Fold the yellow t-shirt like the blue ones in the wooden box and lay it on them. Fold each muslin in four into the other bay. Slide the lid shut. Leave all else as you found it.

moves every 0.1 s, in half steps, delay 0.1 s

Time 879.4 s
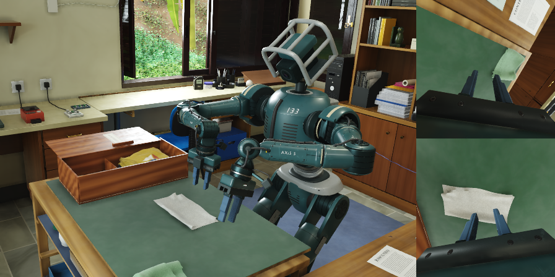C519 R502664585492600506580510440035e487614654 L519655508473592473433462436035e609604515

R509520460496528496500 L471508447500498500500
R509520460496528498500 L471510447
R508522462496526498500 L471510452500498500500
R508522466496522498500 L474508458
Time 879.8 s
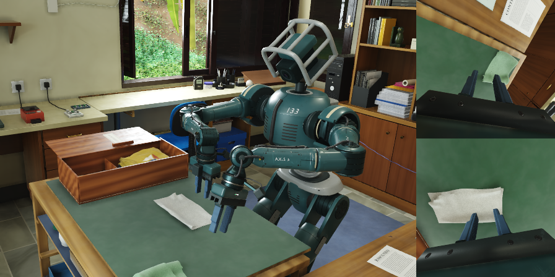C519 R504669576495600505566507425035e491617646 L513656497473593474434462435035e603606517

R506518474498518499500 L480508468500498500500
R505514482498514499500 L485506477
R503508490 L490502488
hold
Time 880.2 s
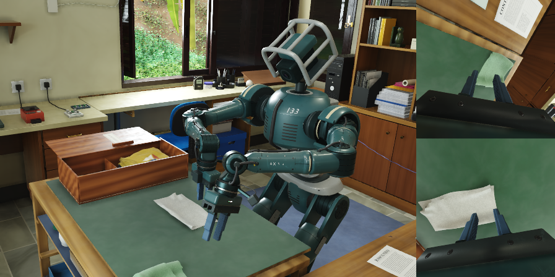C519 R505672572497600504558505418035e493619643 L509658492474593474434463434035e599607518

hold
hold
R498508499
R499516497
R502526496
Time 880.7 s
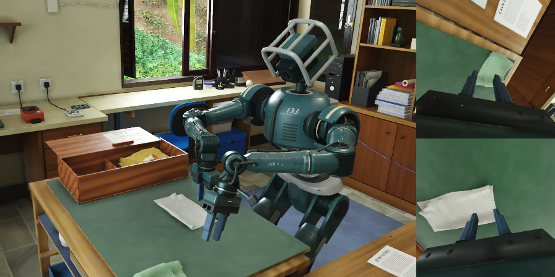C519 R505673572497600504558505418035e493620643 L509658492474593473434463434035e598607518

R502534496
R500542496
R501544494e506514496
R501540494
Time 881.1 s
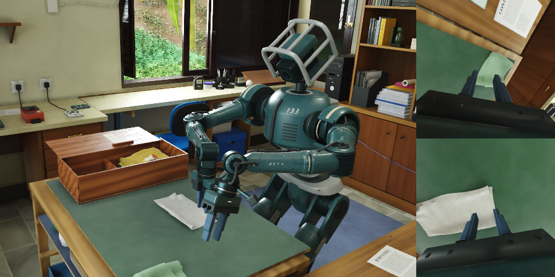C519 R506679571497600504558505418035e494623642 L509658492474593473434462434035e598607518

R502536496
R502530496
R501522498498500499500
hold
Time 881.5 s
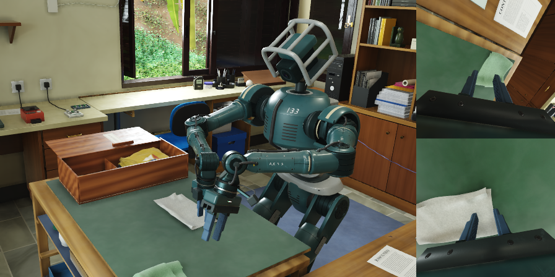C519 R506687570497600504558505418035e496626641 L509658492474593473434462434035e598607518

hold
hold
R498500499
hold
R501502498
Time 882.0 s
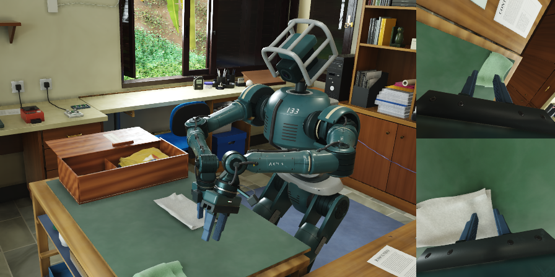C519 R506689570497600503558504418035e496627642 L509658492474593473434462434035e598607518

hold
R501504498
R501504498
hold
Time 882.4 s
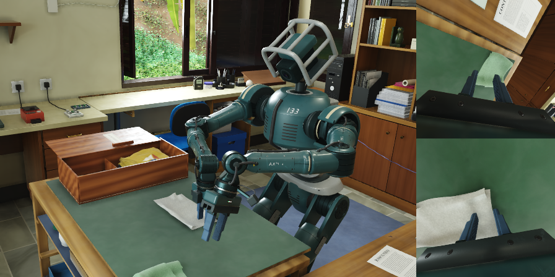C519 R506689569497600503558504418035e496627641 L509658492474593473434462434035e598607518

hold
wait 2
R500504500
R500506500
R500506500
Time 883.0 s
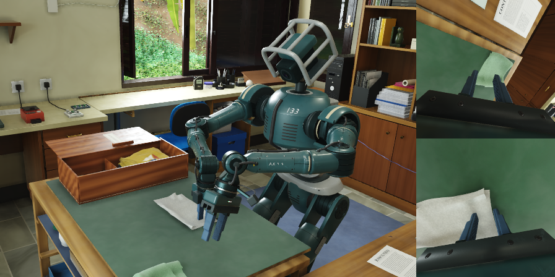C519 R506690569497600503558504418035e496628641 L509658492474593473434462434035e598607518

R500506500
R500508500
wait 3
R500506500
hold
hold
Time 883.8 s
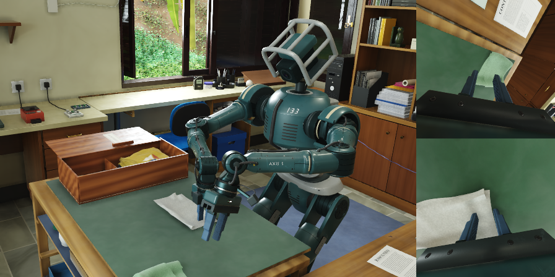C519 R506690569498600503558504418035e496628641 L509658492474593473434462434035e598607518

hold
R500506500499500497500
hold
R500506500498500499500
R500508500
hold
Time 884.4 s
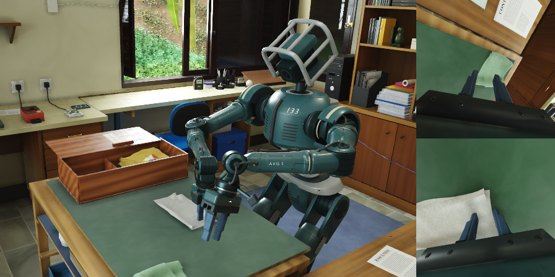C519 R506690569499600502558503418035e496628642 L509658492474593473434462434035e598607518

hold
hold
R500506500
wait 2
R500506500500500500495
R499508502
R498508504500500500491
R498506504
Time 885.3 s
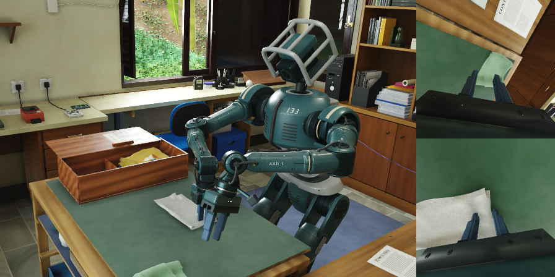C519 R506690570498600503558503418026e496628642 L509658492474593473434462434035e598607518

R499508502500500500494
R498508504
R498506504502500501495
R498506504
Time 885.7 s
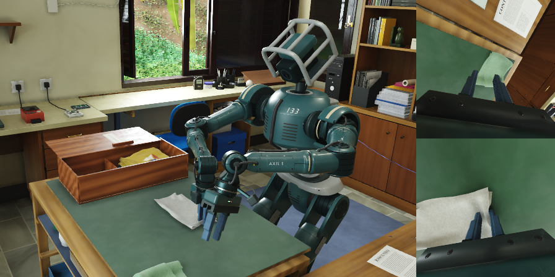C519 R505690570498600503558504418015e496628642 L509658492473593473434462434035e598607518

R499506502502500501496
R498506504502500501500
R498508504502500501497
R497506505504500502500
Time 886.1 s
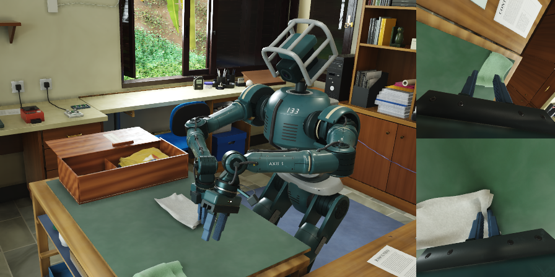C519 R505690571497600505558506418007e496628642 L509658492474593473434462434035e598607518

hold
R497506505504500502500
hold
hold
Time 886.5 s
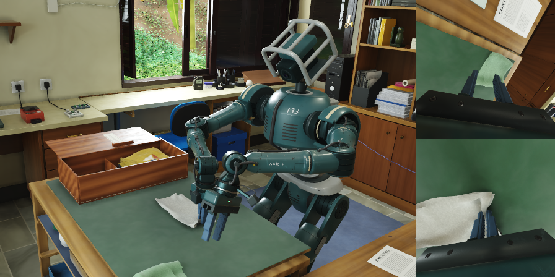C519 R505690571496600507558508419006e496628641 L509658492474593473435462434035e598607518

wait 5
R498500504500500500500
R496496504
R496492504498502499500
R499488502496500498495
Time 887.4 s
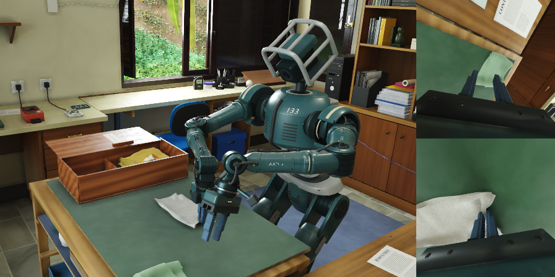C519 R504690572496600507557508419006e495627643 L509658492474593473434463434035e598607518

R499488502496500498500
R499490502
R498490504498500499500
R498490504496500498500
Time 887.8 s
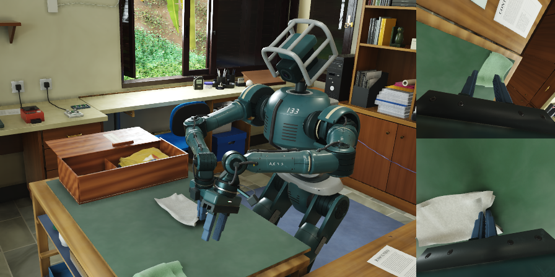C519 R504687572497600505557506418003e494627644 L509658492474593473434462434035e598607518

R498490504496500498500
R498490504497500496500
R498490504497500496500
R496490504496500498500
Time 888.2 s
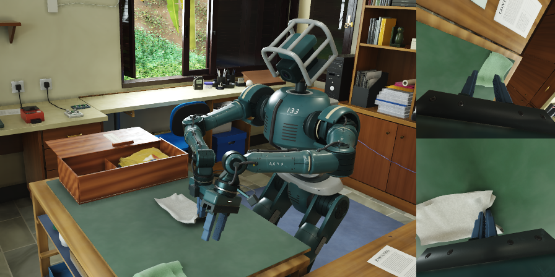C519 R503685573499600502557502418003e492626646 L509658492474593473434462434035e598607518

R496490504496500498500
R496490504496500498500
R498492504497500496500
R498492504496500496500
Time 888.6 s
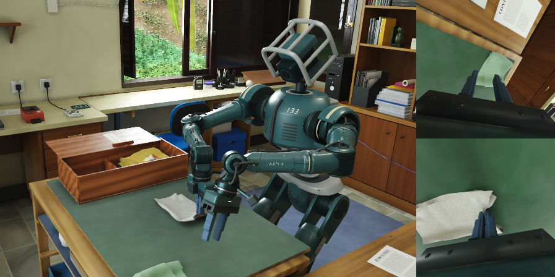C519 R503683574500600499557500418003e491626649 L509658492474593473434462434035e598607518

R497492505495500497500
R495492506495500497500
R496492504497500496500
R497494505497500496500
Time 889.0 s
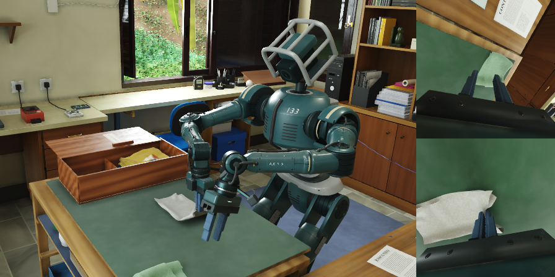C519 R502681575502600496557496418003e490626651 L509658492474593473434462434035e598607518

R497496505
R499498502498500499500
hold
hold
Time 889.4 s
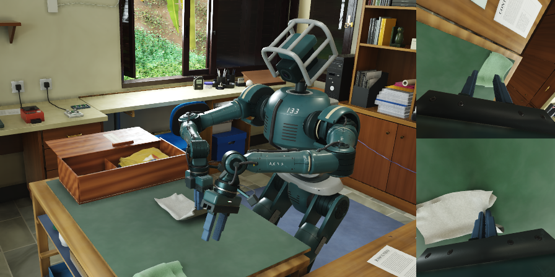C519 R501680576504600495557494418003e489626653 L509658492474593473434463434035e598607518

R496496504498498499500
R493488510495498497500
R488482514492500494500
R487480518490500493500
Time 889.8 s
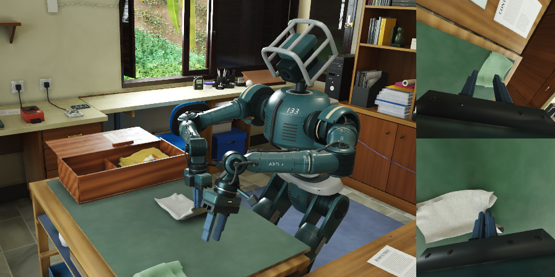C519 R500678578506599491557490419003e487626657 L509658492474593473434462434035e598607518

R485478521490500493500
R481478524489500490500
R480478526488500489500
R479482528487500491500e486494551
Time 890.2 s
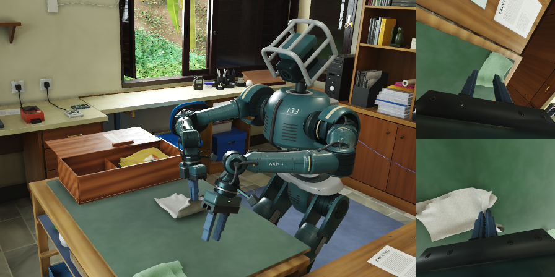C519 R497674582511598484556481420003e485626664 L509658492473593473434462434035e598607518

R478486529488498492500e488496555
R478488531488498492500
R478490531488500489500
R476494530488500489500
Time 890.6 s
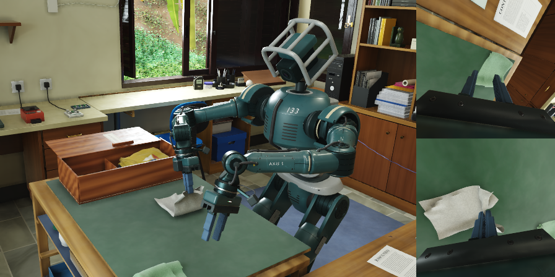C519 R491670589518595474555468423003e482626678 L509658492473593473434462434035e598607518

R476500530487500491500
R477508533488500492500
R478510531488500492500
R476512530488500492500
